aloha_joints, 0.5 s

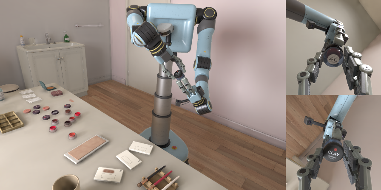R joints 70 -11 33 40 -110 4, 595 21 337, -29 61 -73, -21 71 68, 38. L joints 36 -6 33 -41 89 81, 587 38 315, 27 -61 74, 95 5 -30, 37. Torso joints 502. Camera 1395 -77 579, -91 -6 -41, -8 100 3
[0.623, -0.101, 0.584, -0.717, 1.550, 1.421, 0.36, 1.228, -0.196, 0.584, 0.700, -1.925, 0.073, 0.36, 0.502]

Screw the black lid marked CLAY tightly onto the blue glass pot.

[0.623, -0.102, 0.586, -0.716, 1.549, 1.421, 0.01, 1.219, -0.201, 0.591, 0.698, -1.923, 0.076, 0.28, 0.502]
